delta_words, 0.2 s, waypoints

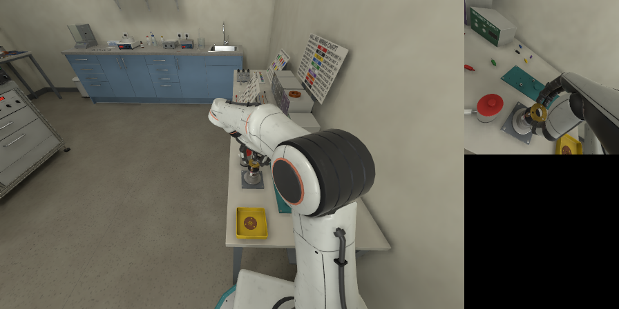R 103 544 544, 1 100 1, 100 -1 -2, 48, tips 21 30 177, 33 99 178, 9 100 178, -14 59 84, -31 58 76. Camera 682, 0 68 73, 100 0 0

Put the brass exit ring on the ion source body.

R left 2 down 3 tipleft 1 close 15t500506499i500497499m500497500r500500500l501499500
